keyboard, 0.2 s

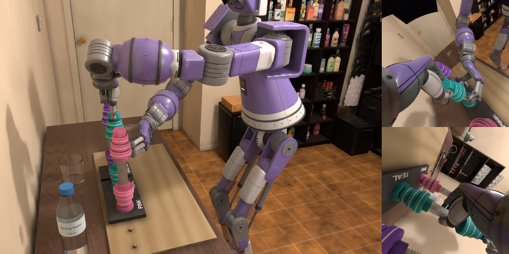R -215 519 919, -82 15 -55, 56 0 -83, 25, tips 15 26 124, 21 65 125, 4 67 125, -13 66 122. L -222 386 917, 0 100 1, 18 1 -98, 16, tips 16 -25 124, 15 -68 126, 6 -44 63, -10 -42 56. Base. Camera 677, 1 42 91, 100 -3 0

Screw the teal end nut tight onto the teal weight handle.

R> x16 thumb 0 4 -1 index 0 -2 0 middle 0 -2 -1 ring 1 -1 -1 L> q10 thumb 0 3 0 index 0 -3 0
